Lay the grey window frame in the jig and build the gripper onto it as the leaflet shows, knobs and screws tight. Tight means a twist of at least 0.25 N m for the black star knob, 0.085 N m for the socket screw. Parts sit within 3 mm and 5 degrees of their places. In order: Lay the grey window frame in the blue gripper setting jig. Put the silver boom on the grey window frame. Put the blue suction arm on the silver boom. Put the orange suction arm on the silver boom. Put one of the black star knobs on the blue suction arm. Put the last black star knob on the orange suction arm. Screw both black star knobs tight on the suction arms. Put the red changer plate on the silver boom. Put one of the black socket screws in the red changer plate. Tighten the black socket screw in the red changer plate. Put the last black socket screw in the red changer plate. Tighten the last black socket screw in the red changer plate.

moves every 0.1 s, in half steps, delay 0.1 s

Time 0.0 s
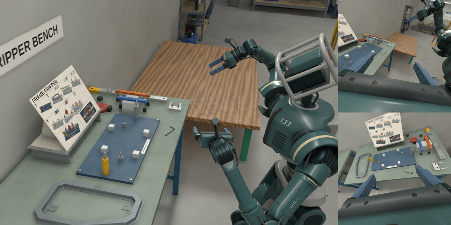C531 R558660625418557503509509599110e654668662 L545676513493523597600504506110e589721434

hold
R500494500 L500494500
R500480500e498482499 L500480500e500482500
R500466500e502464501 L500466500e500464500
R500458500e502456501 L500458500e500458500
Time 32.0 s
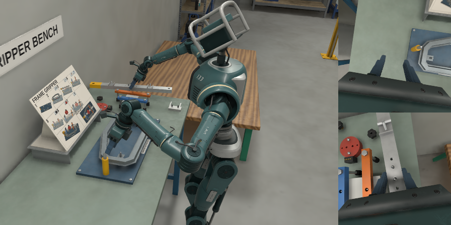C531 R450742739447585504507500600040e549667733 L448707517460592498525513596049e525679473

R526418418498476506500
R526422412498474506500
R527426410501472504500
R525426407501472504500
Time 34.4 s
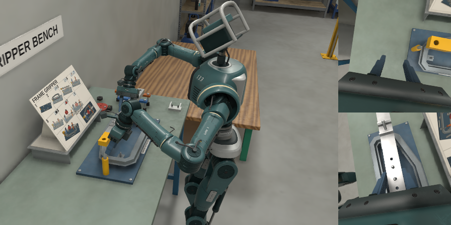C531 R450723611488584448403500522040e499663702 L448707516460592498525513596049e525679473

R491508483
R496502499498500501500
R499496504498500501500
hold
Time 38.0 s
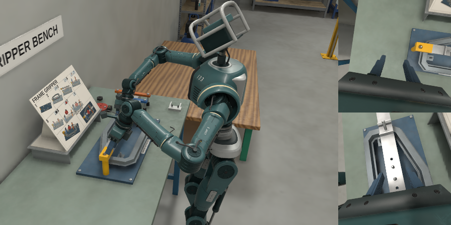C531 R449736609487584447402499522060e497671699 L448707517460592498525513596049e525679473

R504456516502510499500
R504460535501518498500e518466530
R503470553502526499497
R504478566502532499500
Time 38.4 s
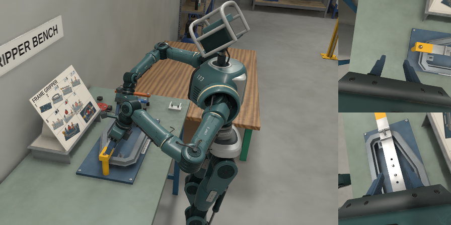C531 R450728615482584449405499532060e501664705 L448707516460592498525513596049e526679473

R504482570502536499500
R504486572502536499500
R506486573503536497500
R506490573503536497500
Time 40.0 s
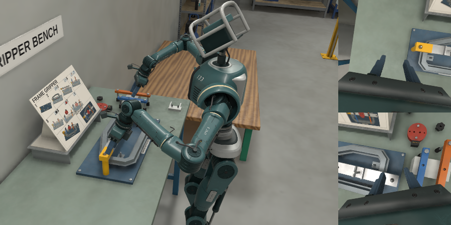C531 R457726681455589496491500600051e539663731 L448707517460592498525513596049e525679473

R508522571501536498500e527504508
R509530567501534498500
R507534561499530498500
R506536543499522496500 L500500500
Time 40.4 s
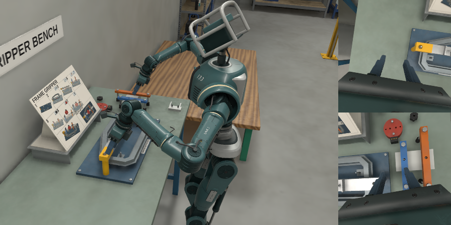C531 R459732696457590506516501599051e544664732 L448707516460592498525513596049e525679473

R504532522501512498500
R502524509
R501514502
R500506500
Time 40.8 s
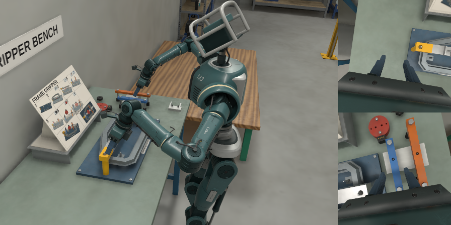C531 R460738699458591509522501598051e544665732 L448707516460592498525513596049e525679473

hold
hold
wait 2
R498502499
R496506499
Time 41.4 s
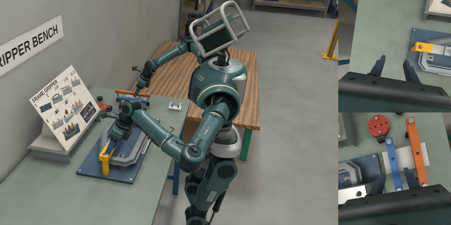C531 R460738699458590509521501598051e543665732 L448707517460592498525513596049e525679473

R494514500
R491520502
R489526503
R489530503
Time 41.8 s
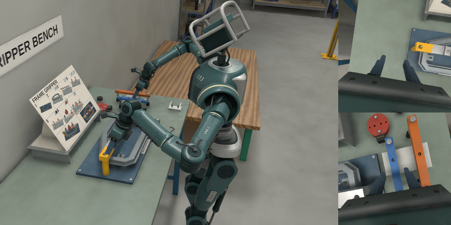C531 R458742700458590509521501598051e541666731 L448707517460592498525513596049e525679473

R492528500
R496522501
R500514500
R500506500
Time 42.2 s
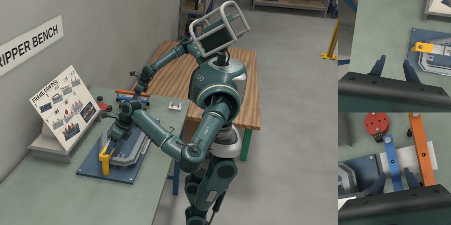C531 R457747700458591509521501598051e538667731 L448707517460592498525513596049e525679473

hold
hold
R499500502500500500460
R499500502500500500460
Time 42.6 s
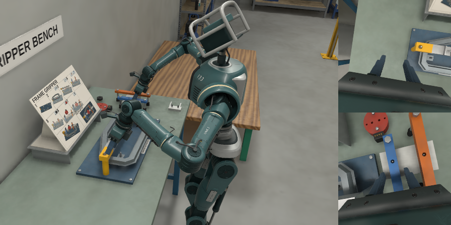C531 R456748700458590509521501598046e538667731 L448707517460592498525513596049e525679473

R500500500500500500460
R500500500500500500463
hold
hold
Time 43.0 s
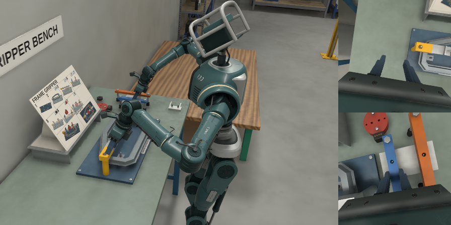C531 R456748700458590509521501598025e538667731 L448707517460592498525513596049e525679473

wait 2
R500490500
R500478500
R498456499
R501440498
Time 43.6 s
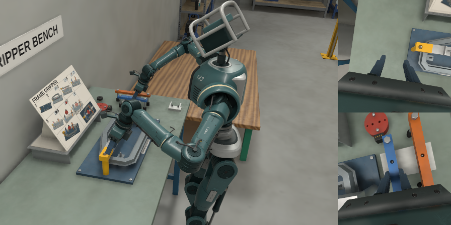C531 R456743700459591509522501598025e540666731 L448707517460592498525513596049e525679473

R501430498
R499428496e512482501
R498428479e499476498
R499428462e485480494
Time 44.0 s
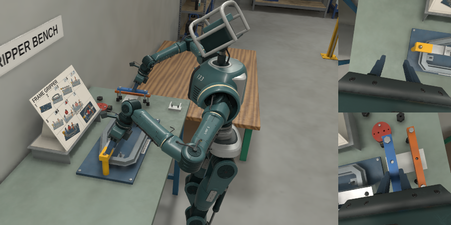C531 R456728698458591508521501598025e542663732 L448707517460592498525513596049e526679473

R497432439
R496436422
R495452411
R495468403
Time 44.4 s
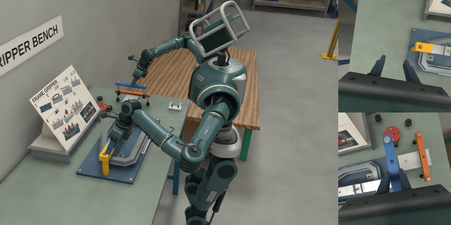C531 R455714679459591509522500598025e533658728 L448707517460592498525513596049e525679473

R497484397e425474457
R496492394e423474450
R496496393e420478439
R496500393
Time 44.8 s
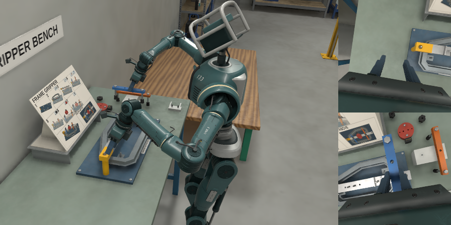C531 R454712655459591509522500598025e515653717 L448707517460592498525513596049e525679473

R496500393
R498502395
R496502393e435490410
R496504393e442492408
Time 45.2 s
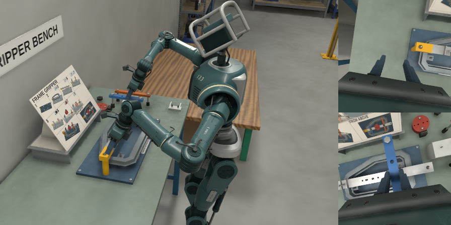C531 R453713635459591509522500598025e499651700 L448707517460592498525513596049e525679473

R496504393e449498404
R496508393e456504402
R496508394e464506397
R498510395499500502500
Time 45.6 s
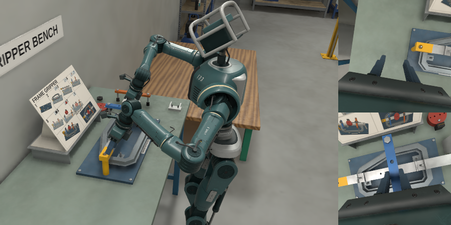C531 R452715611459591509522500598025e489651678 L448707517460592498525513596049e525679473

R498512395
R496512394
R495514396
R497516405
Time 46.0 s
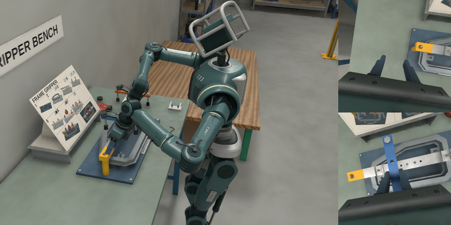C531 R450719585459591509522500598025e485655655 L448707516460592498525513596049e525679473

R498520429
R497522453
R496518478
R498510493
